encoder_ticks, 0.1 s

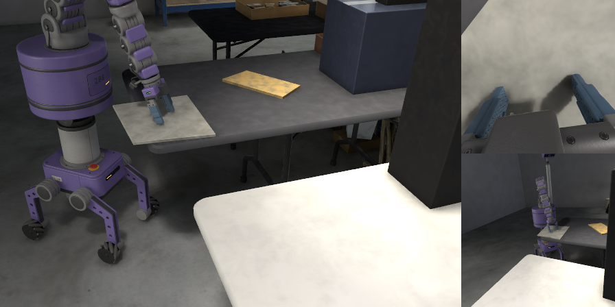R joints 14 15 9 31 9 -3 -43, 505 -105 27, 32 3 -95, 10 -100 0, 94. Torso joints 36. Base. Camera 1251 -1426 780, -30 80 -52, 93 35 2
2204,2223,2146,2406,2152,2013,1560,94,36,0,0,2048

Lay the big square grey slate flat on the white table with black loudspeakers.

2227,2228,2146,2410,2144,2007,1554,94,35,0,0,2048
